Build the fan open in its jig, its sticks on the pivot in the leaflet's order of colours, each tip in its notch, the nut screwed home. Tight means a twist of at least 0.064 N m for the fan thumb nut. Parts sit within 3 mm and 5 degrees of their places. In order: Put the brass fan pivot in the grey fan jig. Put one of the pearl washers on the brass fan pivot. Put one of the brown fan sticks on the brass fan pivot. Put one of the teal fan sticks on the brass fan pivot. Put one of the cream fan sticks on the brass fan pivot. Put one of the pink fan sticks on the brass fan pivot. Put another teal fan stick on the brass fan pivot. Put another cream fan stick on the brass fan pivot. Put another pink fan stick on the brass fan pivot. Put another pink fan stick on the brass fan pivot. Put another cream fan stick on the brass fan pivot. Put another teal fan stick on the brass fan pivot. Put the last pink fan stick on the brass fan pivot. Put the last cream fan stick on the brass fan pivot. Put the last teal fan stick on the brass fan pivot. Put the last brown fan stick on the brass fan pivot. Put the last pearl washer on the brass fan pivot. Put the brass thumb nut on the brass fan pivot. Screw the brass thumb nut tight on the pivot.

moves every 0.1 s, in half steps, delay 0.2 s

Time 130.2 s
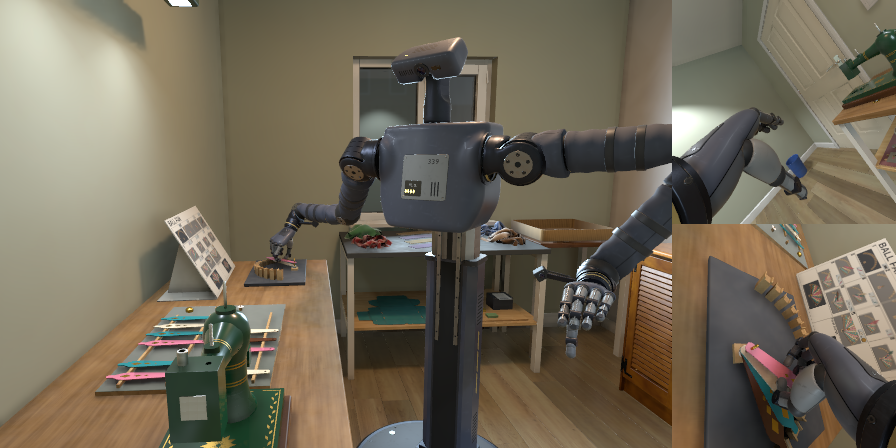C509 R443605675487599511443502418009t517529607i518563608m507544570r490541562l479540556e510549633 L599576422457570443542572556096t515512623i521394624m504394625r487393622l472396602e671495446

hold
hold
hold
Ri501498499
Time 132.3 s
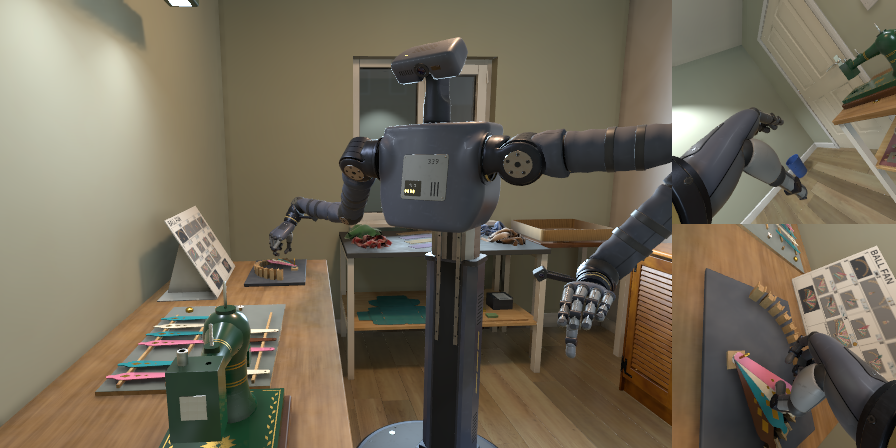C509 R443596673487599511443502418017t517524607i517570608m507544574r490540566l478539559e513549634 L599576422457570443542572556096t515512623i521394624m504394625r487393622l472396602e671495446

R480500392497490497500e513544463
R480502392497490497500
R480502392497490497500
R480500392497490497500
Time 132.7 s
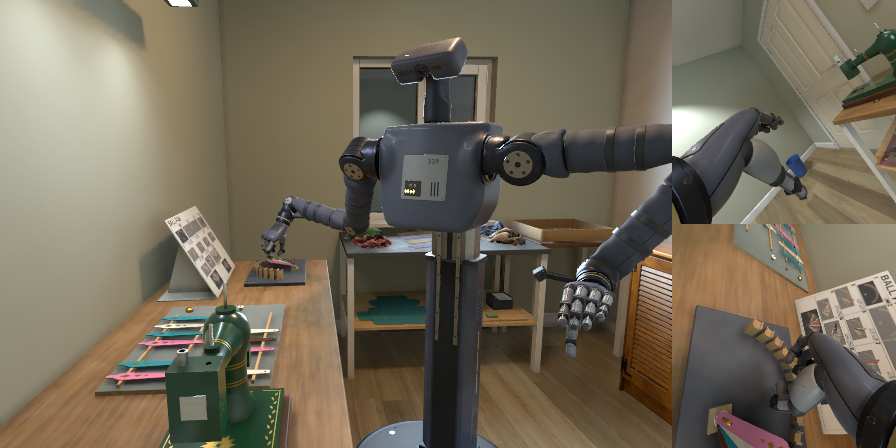C509 R439595650488599510449503414017t517524607i517570608m507544574r490540566l478539559e518557627 L598576422457570443542572556096t515512623i521394624m504394625r487393622l472396602e671495446

R480500392496490498500
R480502392496490498500
R481502393499490498500
R481500393499490498500e484524469
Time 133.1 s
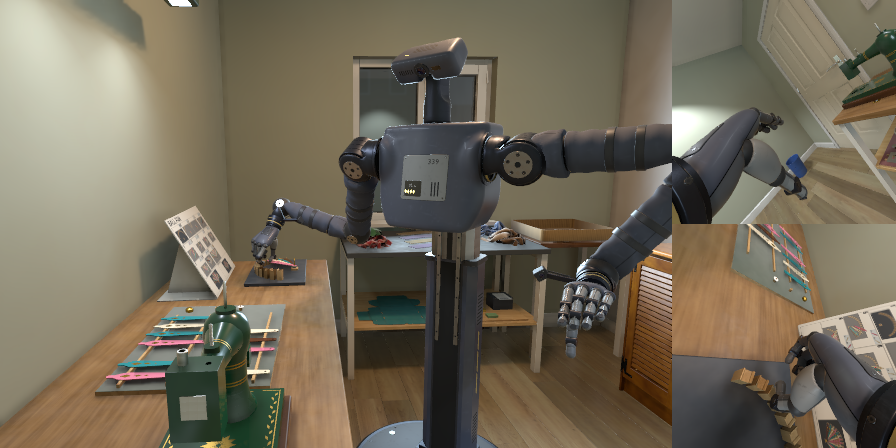C509 R435595626490599508456502410017t517524607i517570608m507544574r490540566l478539559e518564621 L598576422457570443542572556096t515512623i521394624m504394625r487393622l472396602e671495446

R481500393497490497500e479524466
R480500392497490497500
R480500392497490500500
R481500393497490500500
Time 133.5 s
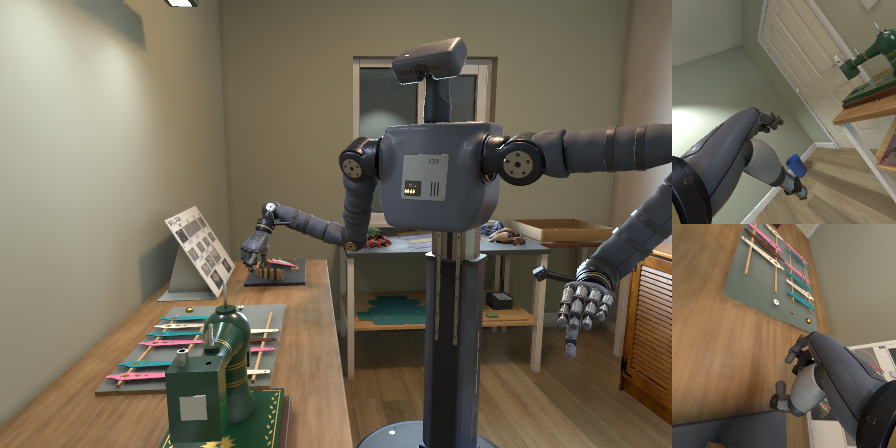C509 R431596606491599507462503408017t517524607i517570608m507544574r490540566l478539559e515569614 L599576422457570443542572556096t515512623i521394624m504394625r487393622l472396602e671495446

R481500393497490497500
R481500393497490497500
R481500393499490498500e458514462
R480500392499490498500e456514456
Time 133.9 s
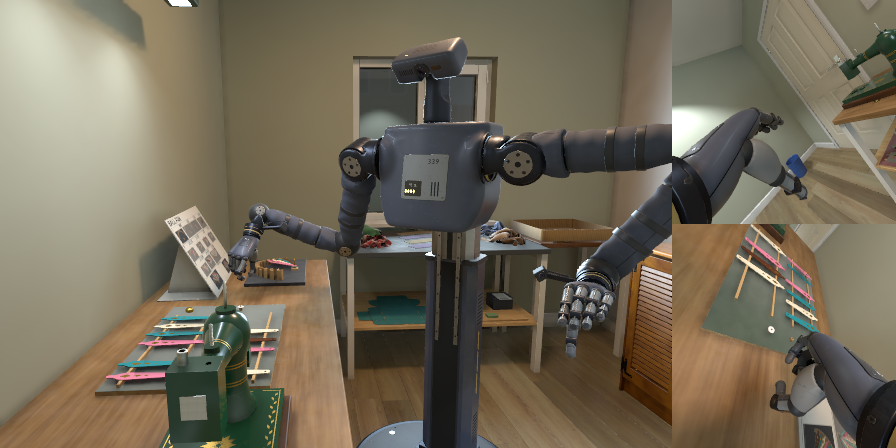C509 R426596579492600505470502405017t517524607i517570608m507544574r490540566l478539559e508572608 L599576422457570443542572556096t515512623i521394624m504394625r487393622l472396602e671495446

R480500392499490498500e453510456
R481500393499490498500e453506456
R481500393499490498500e452504452
R481500393497492497500
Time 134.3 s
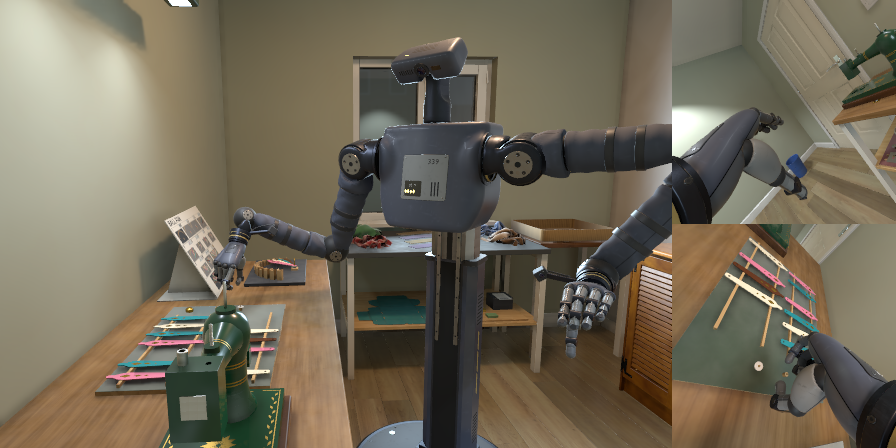C509 R422596555494600504478502403017t517524607i517570608m507544574r490540566l478539559e499575599 L598576422457570443542572556096t515512623i521394624m504394625r487393622l472396602e671495446

R481500393497492497500
R480500392499490498500
R480500392499490498500
R481500393499490498500e455492428
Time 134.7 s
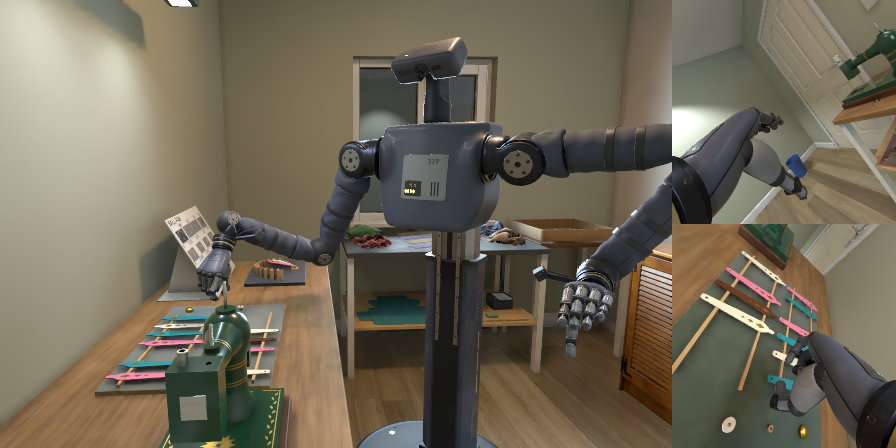C509 R418596532496600503484502401017t517524607i517570608m507544574r490540566l478539559e488575588 L598576422457570443542572556096t515512623i521394624m504394625r487393622l472396602e671495446

R481500393499490498500e460490424
R482500392499490498500e461484423
R482498392499490498500e463478422
R480498392499490498500e464474420
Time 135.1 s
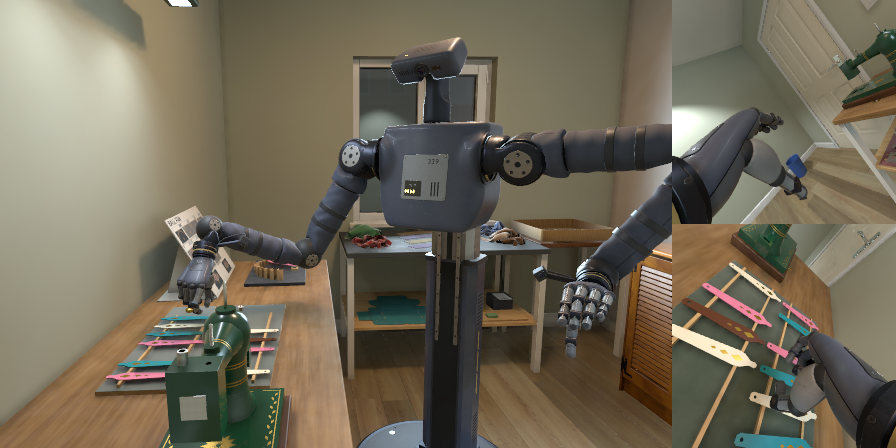C509 R413596508497600503492502400017t517524607i517570608m507544574r490540566l478539559e477573573 L598576422457570443542572556096t515512623i521394624m504394625r487393622l472396602e671495446

R480500392499490498500e466468419
R482500392499490498500e469462416
R482502395499492498500
R485518414497494500500
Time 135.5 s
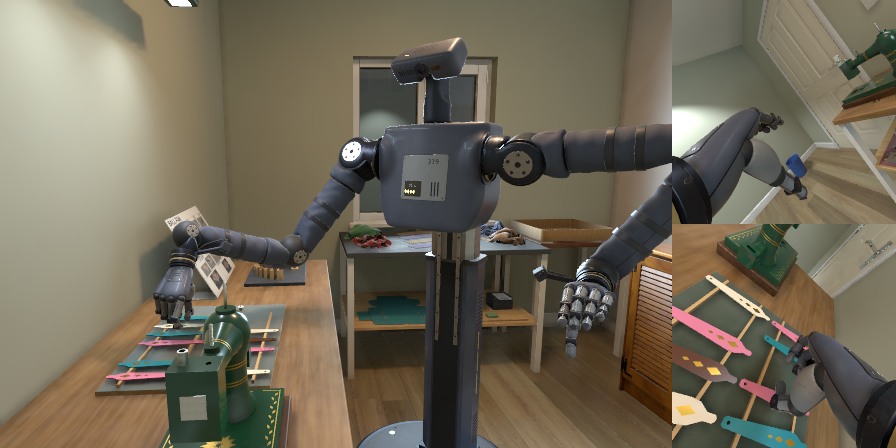C509 R409596485499600503500503400017t517524607i517570608m507544574r490540566l478539559e468567555 L598576422457570443542572556096t515512623i521394624m504394625r487393622l472396602e671495446

R488532437497494500500
R493536467
R498530488
R500518500
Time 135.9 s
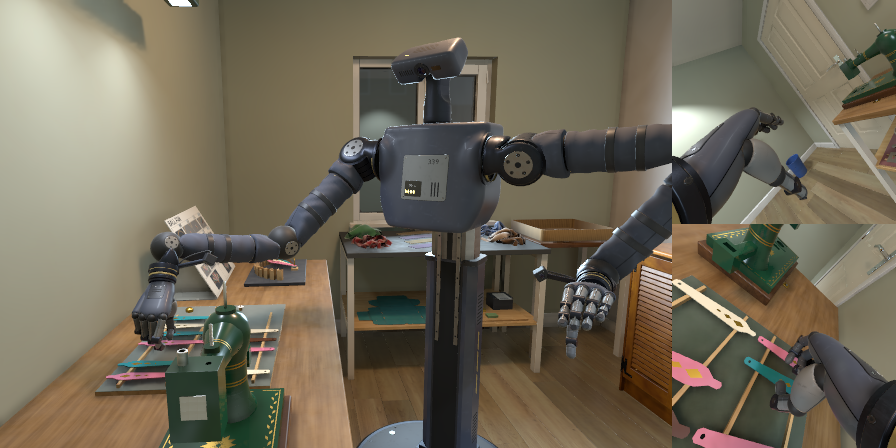C509 R406600468500600502505502400017t517524607i517570608m507544574r490540566l478539559e463558540 L598576422457570443542572556096t515512623i521394624m504394625r487393622l472396602e671495446

hold
hold
R500508500
R500516500
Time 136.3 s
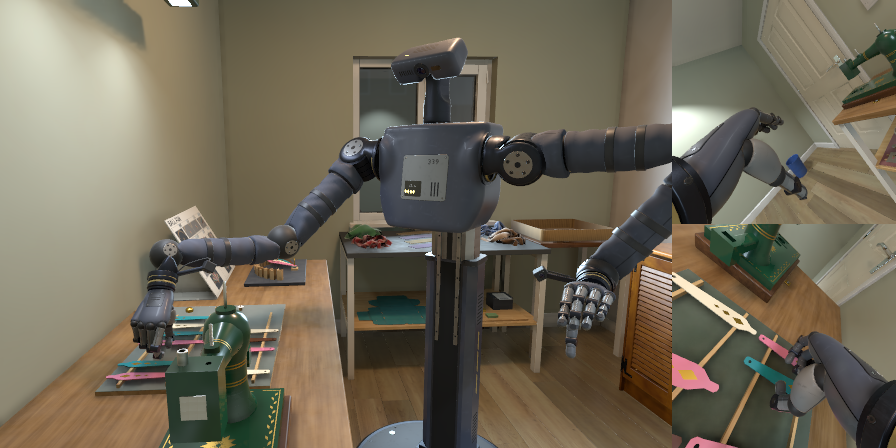C509 R406604467500600502505502400017t517524607i517570608m507544574r490540566l478539559e463557538 L598576422457570443542572556096t515512623i521394624m504394625r487393622l472396602e671495446

R501524502
R501528502
R500526500
R500518500
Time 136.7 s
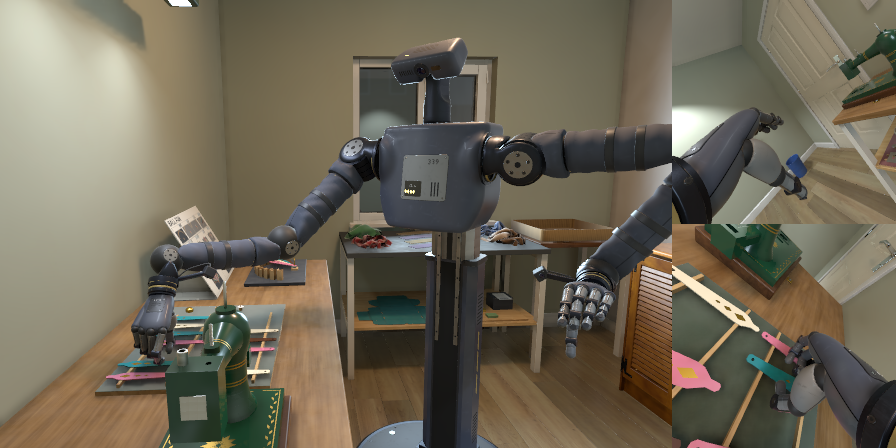C509 R406608467500600501505501400017t517524607i517570608m507544574r490540566l478539559e464557538 L598576422457570443542572556096t515512623i521394624m504394625r487393622l472396602e671495446

R500510500
hold
hold
Rt500505500i501495500
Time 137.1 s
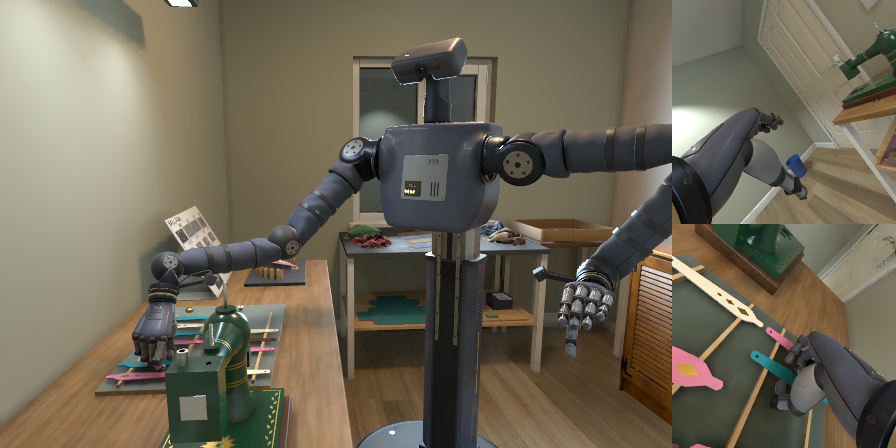C509 R406611467500600501505501400017t517524607i517570608m507544574r490540566l478539559e464557538 L599576422457570443542572556096t515512623i521394624m504394625r487393622l472396602e671495446

hold
Ri500495500
Ri500495500
Rt500501499i500495500
Rt500502500i501495500
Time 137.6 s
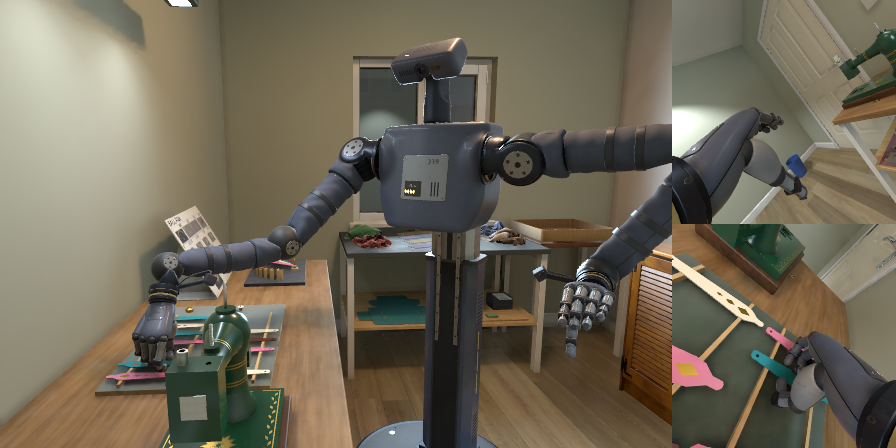C509 R406611467500600501505501400010t517529607i518565608m507544574r490540566l478539559e464557538 L598576422457570443542572556096t515512623i521394624m504394625r487393622l472396602e671495446

Rt500499499i500499499
Rt500500499i500499499m500500499r500500499l501500499
Rt500502499i500498499m500500498r500501498l501500498
Rm500500497
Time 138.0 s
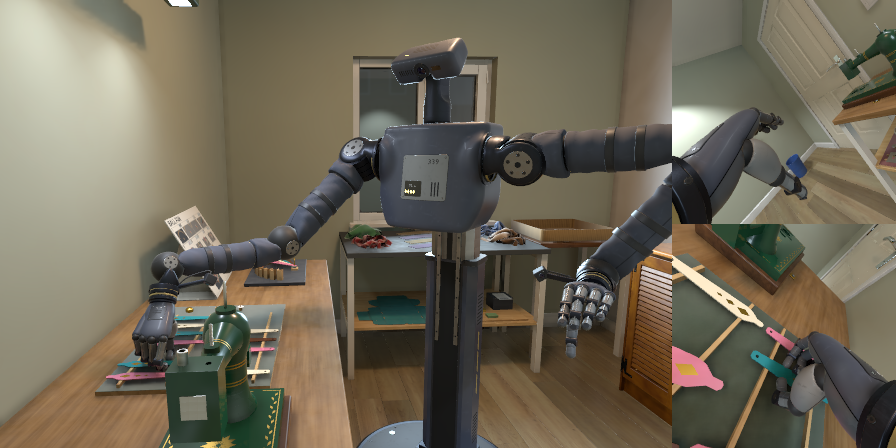C509 R406611467500600501505501400008t517529607i518561608m507544574r490540566l478539559e464557538 L598576422457570443542572556096t515512623i521394624m504394625r487393622l472396602e671495446

Rr500501498
hold
R500496500l500501499
R500486500r500500499
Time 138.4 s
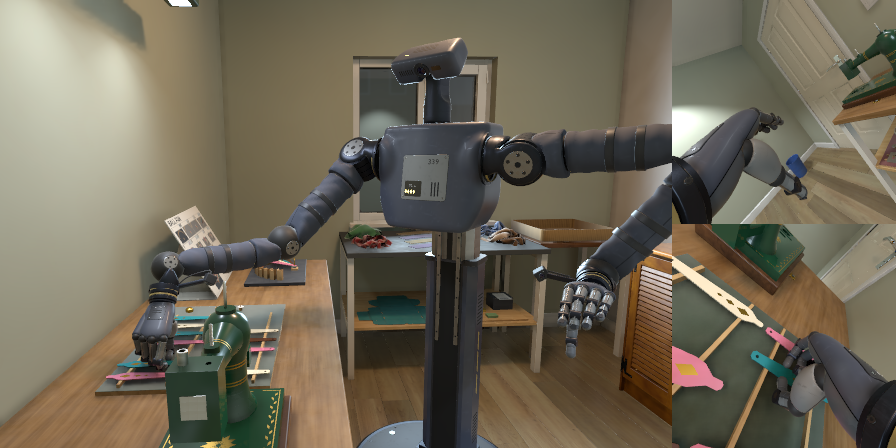C509 R406611467500600501505501400007t517530606i518561608m507544571r490541564l479539557e464557538 L599576422457570443542572556096t515512623i521394624m504394625r487393622l472396602e671495446

R500466503
R500442506
R506434523500502500500
R514444554500504500500
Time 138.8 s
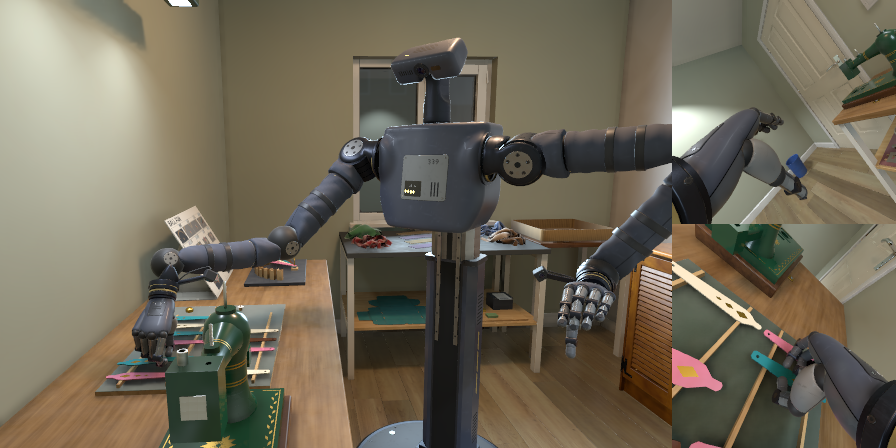C509 R406607467500600501505501400007t517530606i518561608m507544571r490541563l479540556e464557538 L598576422457570443542572556096t515512623i521394624m504394625r487393622l472396602e671495446

R521464581500506500500
R524484597502506499500
R525498604500506497500e533540577
R528502605500506497500
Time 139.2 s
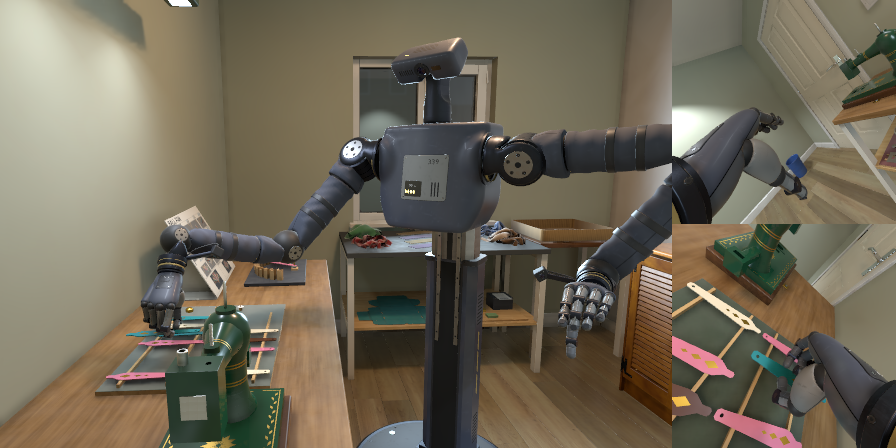C509 R409596478499600501502501400007t517530606i518561608m507544571r490541563l479540556e466563548 L598576422457570443542572556096t515512623i521394624m504394625r487393622l472396602e671495446

R528502605502506499500
R528502605502506499500
R526502606502506499500
R526502606502506499500e545516572
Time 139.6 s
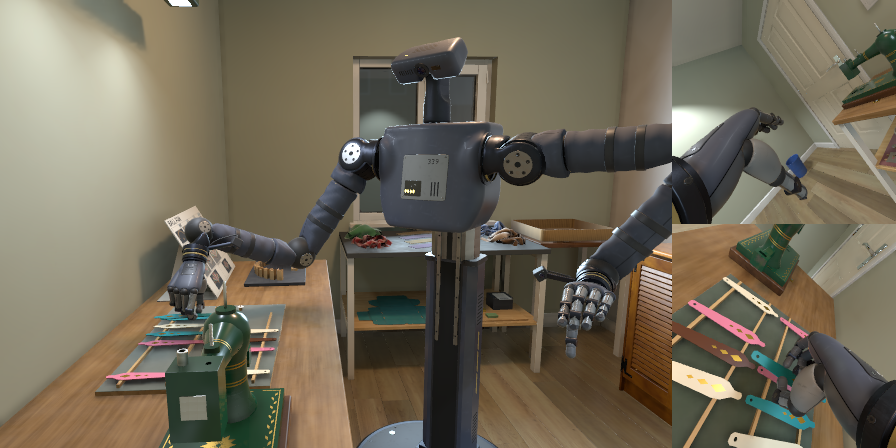C509 R415595500499600501497501400007t517530606i518561608m507544571r490541563l479540556e474571566 L598576422457570443542572556096t515512623i521394624m504394625r487393622l472396602e671495446

R528502605499508498500e548514567
R527502603499508498500e548510564
R525502604502506499500e547504562
R523502606502506499500e547500559
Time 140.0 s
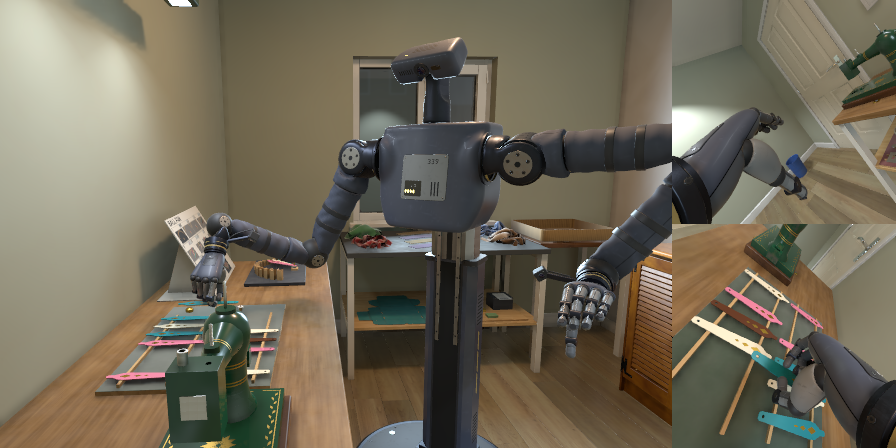C509 R420595523500600501492501400007t517530606i518561608m507544571r490541563l479540556e483575582 L598576422457570443542572556096t515512623i521394624m504394625r487393622l472396602e671495446

R523502606502506499500e548496557
R522502604502506499500e547494552
R522500604502506499500e546492548
R522500604502508499500
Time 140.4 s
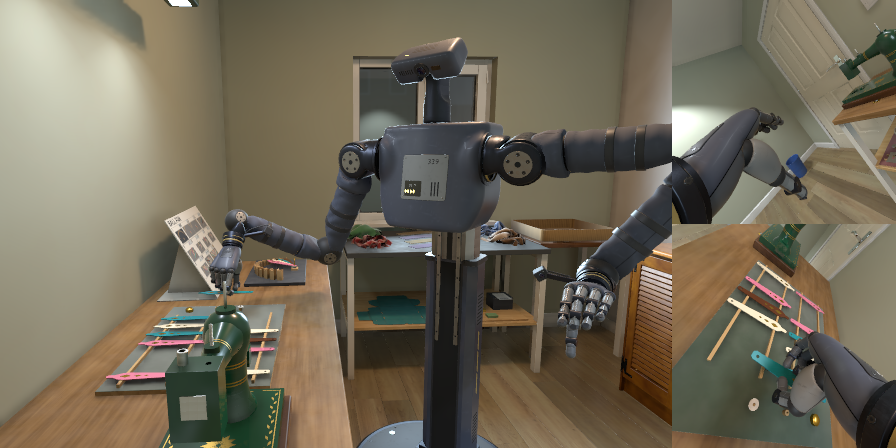C509 R426595546500600501487501401007t517530606i518561608m507544571r490541563l479540556e494575595 L598576422457570443542572556096t515512623i521394624m504394625r487393622l472396602e671495446

R519500604502508499500
R519502604500506500500
R518502605500506500500
R518502605502508499500
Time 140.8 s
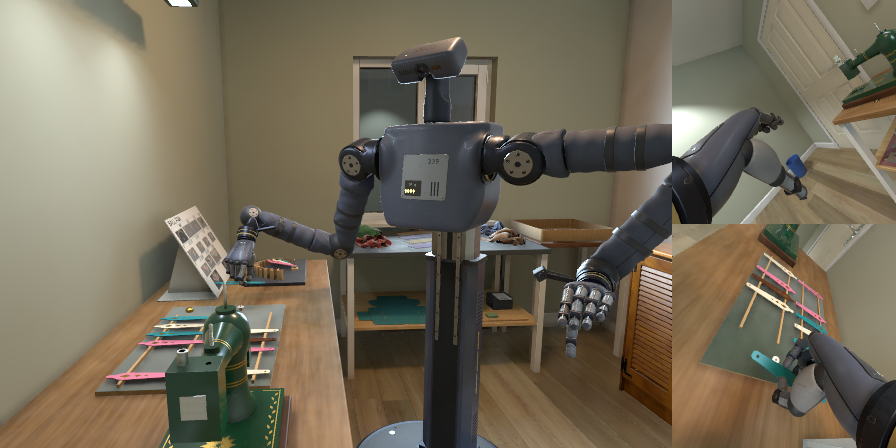C509 R431595568500600501482501402007t517530606i518561608m507544571r490541563l479540556e504573605 L598576422457570443542572556096t515512623i521394624m504394625r487393622l472396602e671495446

R518502605502508499500e531470552
R517500604502506499500e529466554
R515500605500506500500
R515500605500508500500
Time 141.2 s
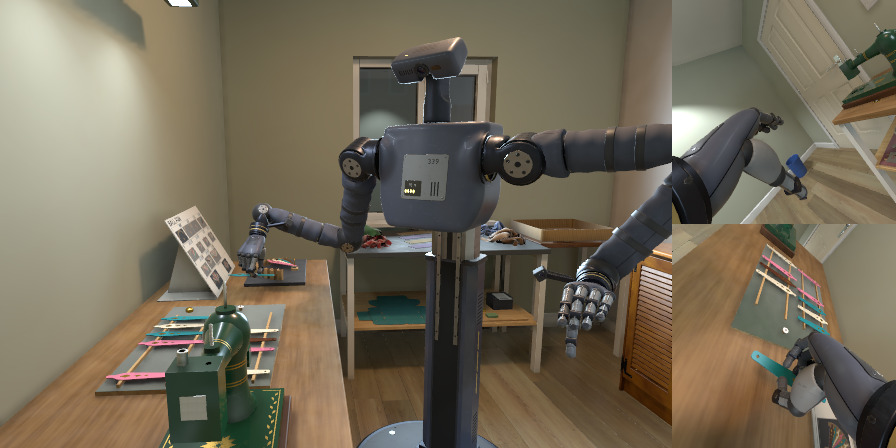C509 R435596591500600501476501403007t517530606i518561608m507544571r490541563l479540556e512568614 L598576422457570443542572556096t515512623i521394624m504394625r487393622l472396602e671495446

R515500605502508499500
R513500606502506499500
R513502606501506502500
R512500605501508502500
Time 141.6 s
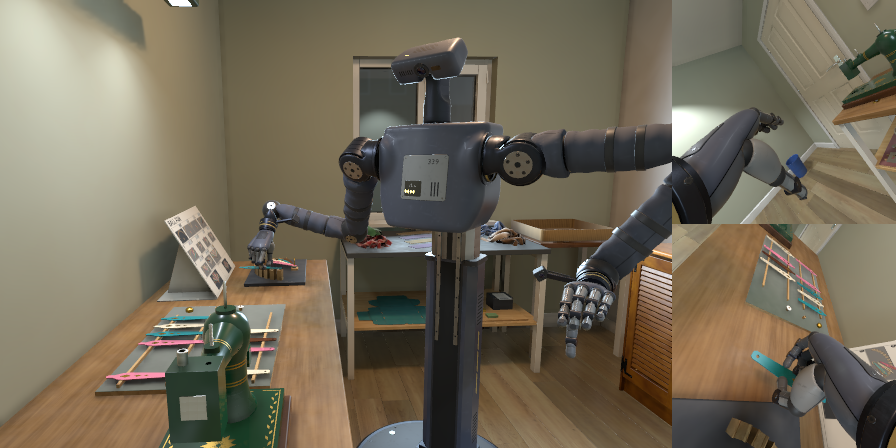C509 R438596614500600501471501404007t517530606i518561608m507544571r490541563l479540556e516562622 L598576422457570443542572556096t515512623i521394624m504394625r487393622l472396602e671495446

R512500605502508499500
R512500605502506499500
R512500605502506499500
R512500605503508500500
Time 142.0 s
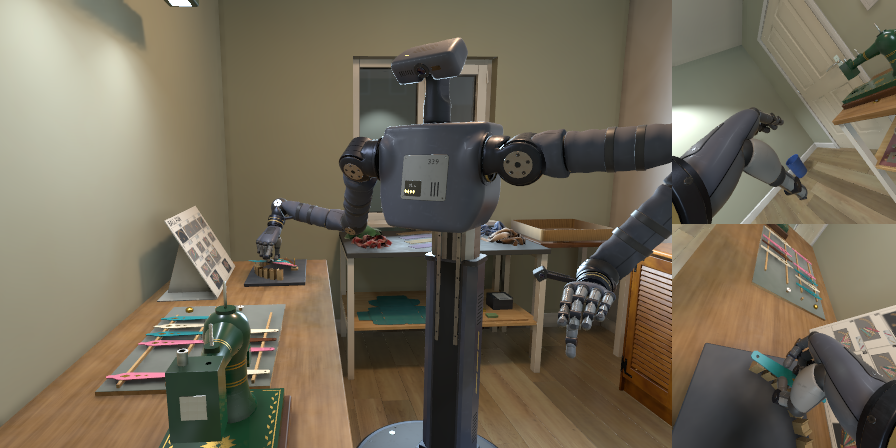C509 R441596637500600501466501406007t517530606i518561608m507544571r490541563l479540556e515556629 L599576422457570443542572556096t515512623i521394624m504394625r487393622l472396602e671495446

R511500598503508500500
R510500586
R508500566502504499500
R505500543
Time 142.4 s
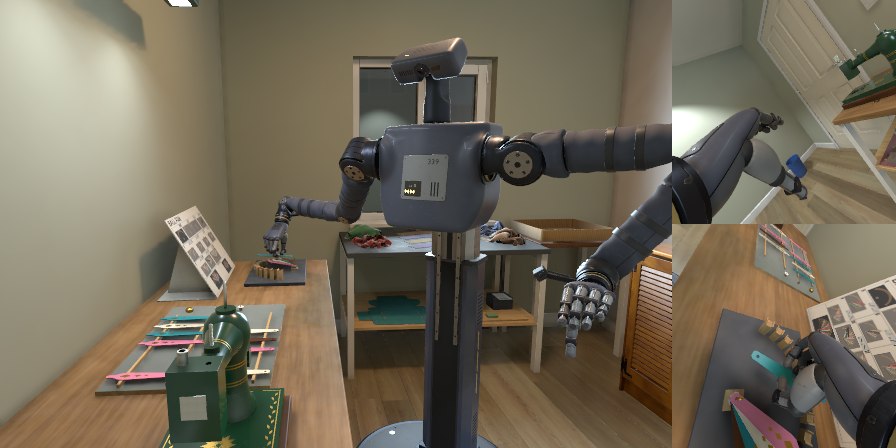C509 R444596660500600501461501408007t517530606i518561608m507544571r490541563l479540556e510547635 L598576422457570443542572556096t515512623i521394624m504394625r487393622l472396602e671495446

R501500523
R499500508
hold
hold
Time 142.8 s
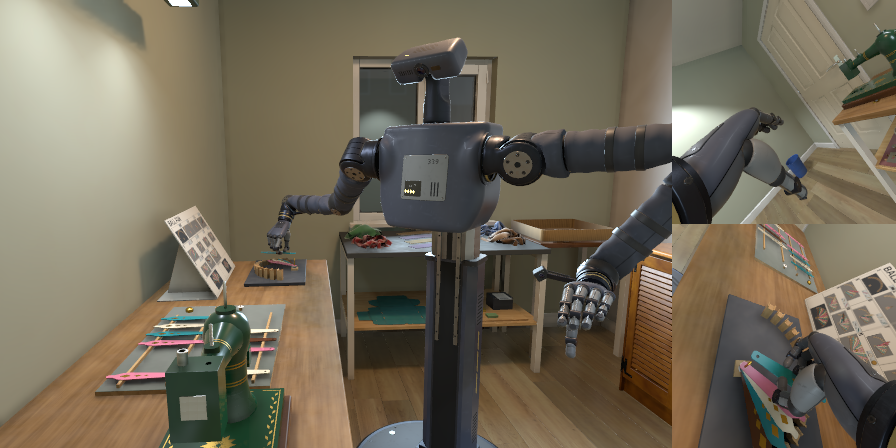C509 R445596670501600501459501409007t517530606i518561608m507544571r490541563l479540556e504540638 L598576422457570443542572556096t515512623i521394624m504394625r487393622l472396602e671495446

R503506500503502503500
R504510502502502506500
R504512502501502507500
R503512500501502507500
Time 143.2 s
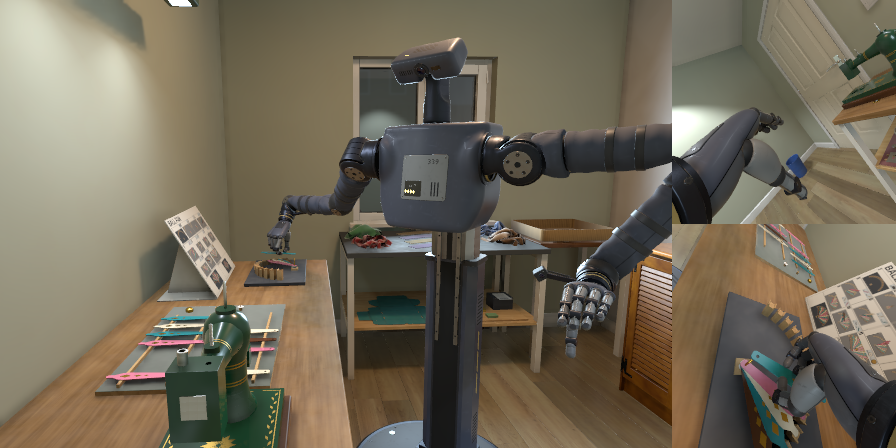C509 R445597671499600502459502409007t517530606i518561608m507544571r490541563l479540556e504541638 L598576422457570443542572556096t515512623i521394624m504394625r487393622l472396602e671495446

R503510500
R501508502
R498508501
R500508500
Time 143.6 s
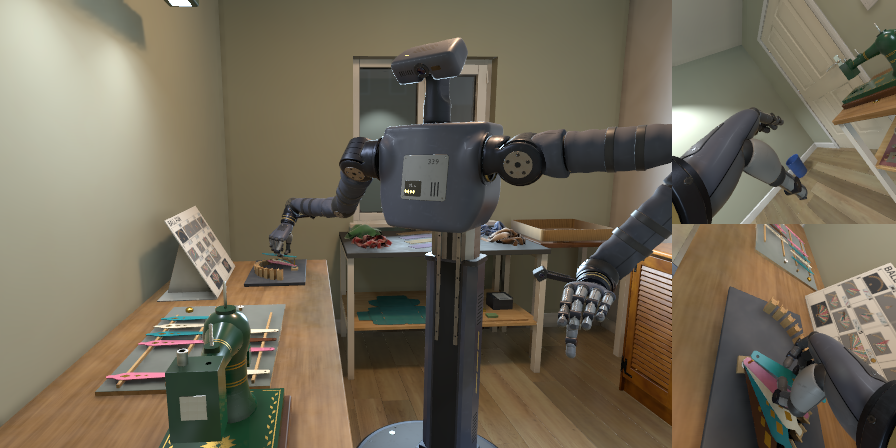C509 R445599671496600503458501409007t517530606i518561608m507544571r490541563l479540556e507543637 L598576422457570443542572556096t515512623i521394624m504394625r487393622l472396602e671495446

R500506500
R500506500
R499506498
R500508500
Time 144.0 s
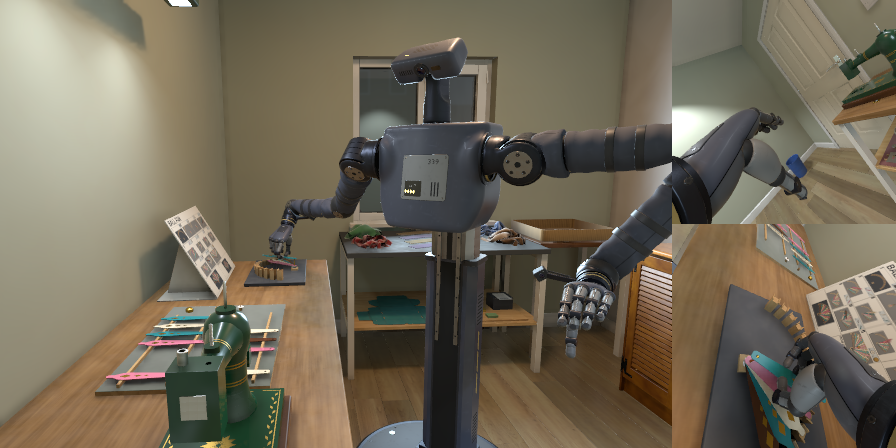C509 R445601671496600503458501409007t517530606i518561608m507544571r490541563l479540556e506543637 L598576422457570443542572556096t515512623i521394624m504394625r487393622l472396602e671495446

R500508500
R500506500
R500506500
R500506500
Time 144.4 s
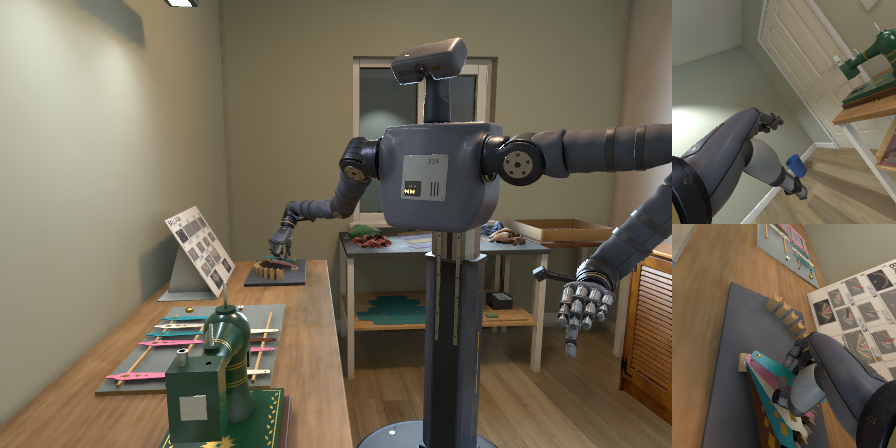C509 R445602671496600503458501409007t517530606i518561608m507544571r490541563l479540556e505543636 L598576422457570443542572556096t515512623i521394624m504394625r487393622l472396602e671495446

R500504500
hold
hold
R502508499
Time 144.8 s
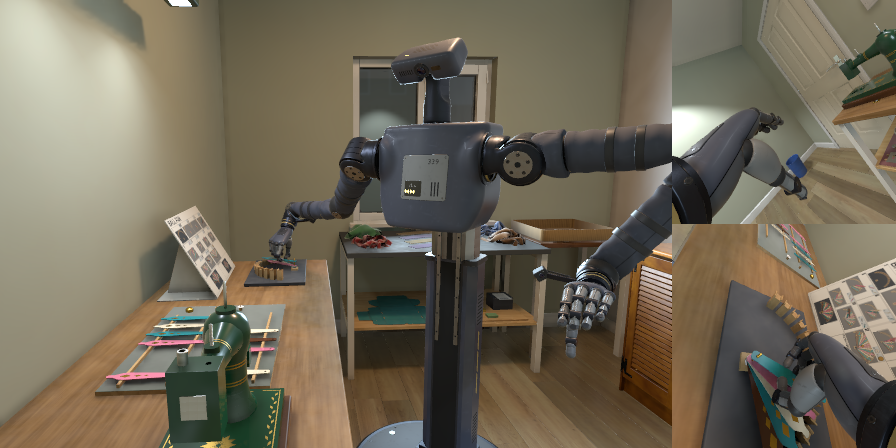C509 R445603671496600503458501409007t517530606i518561608m507544571r490541563l479540556e505543636 L598576422457570443542572556096t515512623i521394624m504394625r487393622l472396602e671495446

R502516499
R500518500
R498516501
R500510500
hold
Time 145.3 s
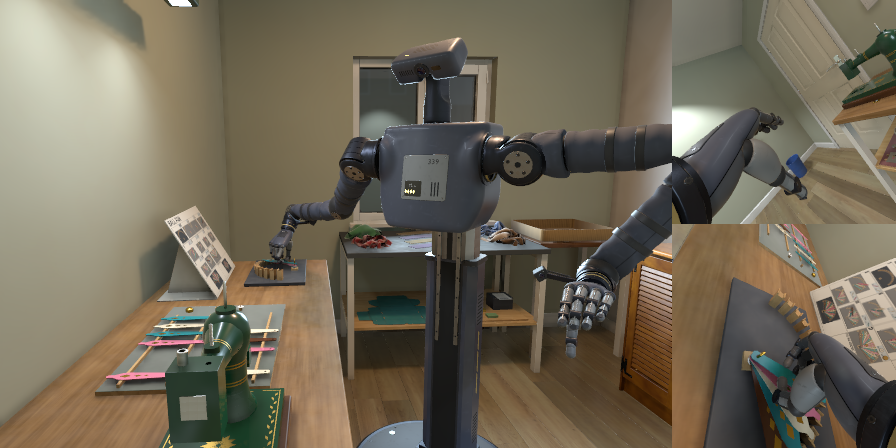C509 R445606671496600503458501409007t517530606i518561608m507544571r490541563l479540556e504544636 L598576422457570443542572556096t515512623i521394624m504394625r487393622l472396602e671495446

hold
hold
Ri500499499
Ri500499500
Rt500498500i500502500
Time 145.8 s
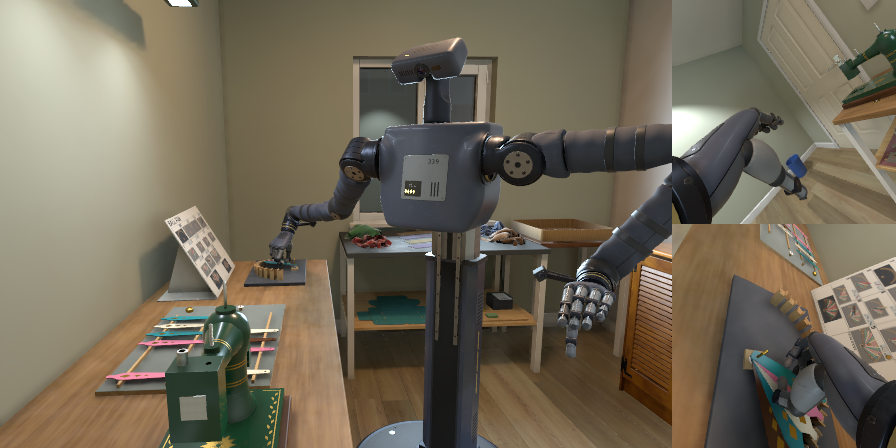C509 R445607671496600503458501409007t517530606i518561608m507544571r490541563l479540556e504544635 L598576422457570443542572556096t515512623i521394624m504394625r487393622l472396602e671495446

Rt500496501i500503500
Rt500495501i500504500
Rt499493501i499508500m500500501r500500501l500500501
Rt499493500i499506500m500500502r500500502
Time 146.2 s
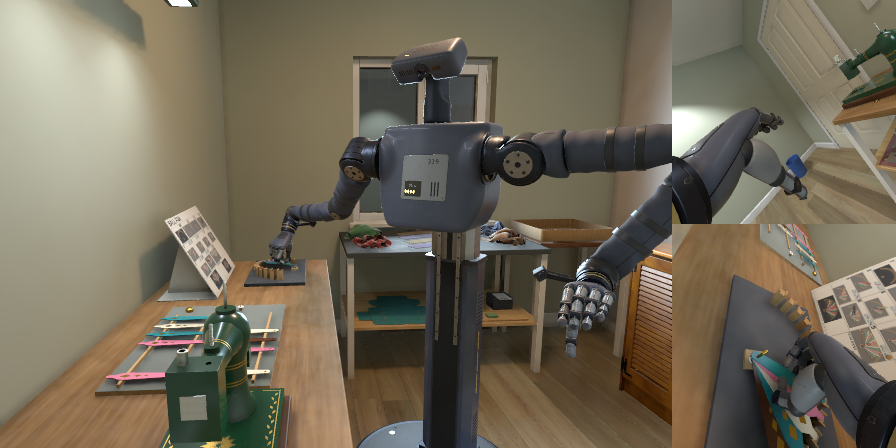C509 R445607671496600503458501409009t517529606i518562608m507544571r490541563l479540556e504544635 L598576422457570443542572556096t515512623i521394624m504394625r487393622l472396602e671495446

Rm500500503l500500502
Rt500497500r500500502
hold
Rt500499500r500499501l500499501
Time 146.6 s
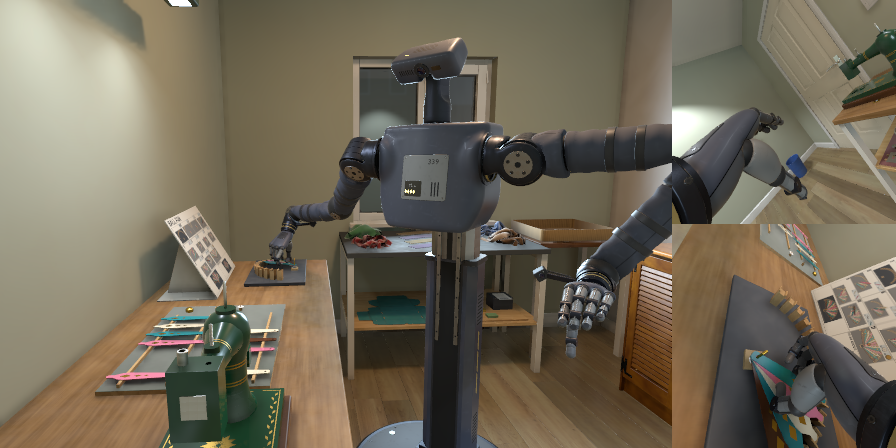C509 R445607671496600503458501409020t517521607i517570608m507544573r490541564l478540558e504544635 L598576422457570443542572556096t515512623i521394624m504394625r487393622l472396602e671495446

hold
R500494500t500501500
R500484500
R500464497t500503500
R500442494t500503500
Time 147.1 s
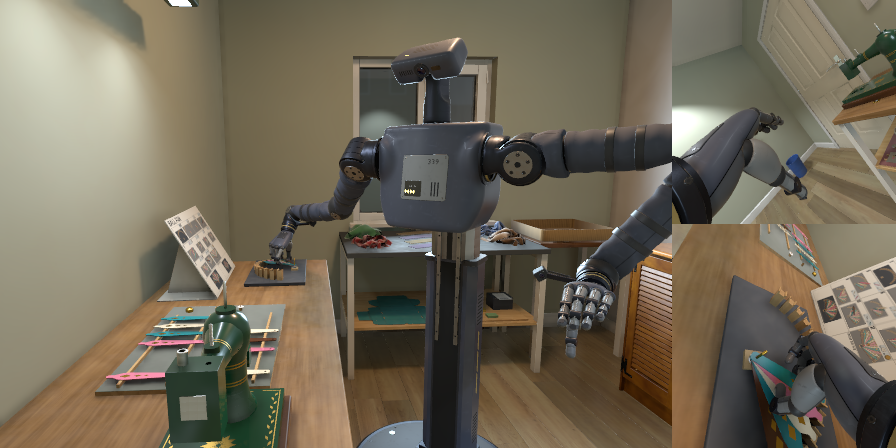C509 R445606671496600503458501409021t517521606i517570608m507544574r490540566l478539559e504544636 L598576422457570443542572556096t515512623i521394624m504394625r487393622l472396602e671495446

R501444470502498499500
R500468429500494500500
R500490401499492498500
R500498391499490498500
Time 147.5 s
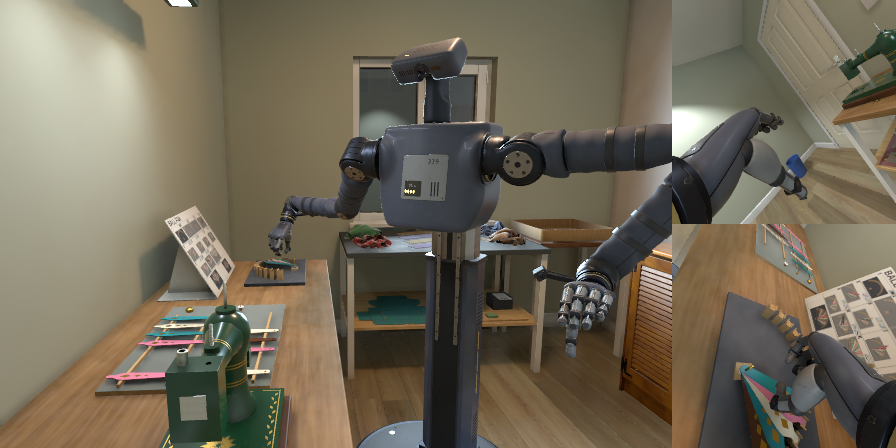C509 R445596666496600504459502409018t517524607i517570608m507544574r490540566l478539559e510544636 L599576422457570443542572556096t515512623i521394624m504394625r487393622l472396602e671495446

R500502391499490498500
R500504391497490500500
R500502391497490500500e520540462
R501502389499492498500
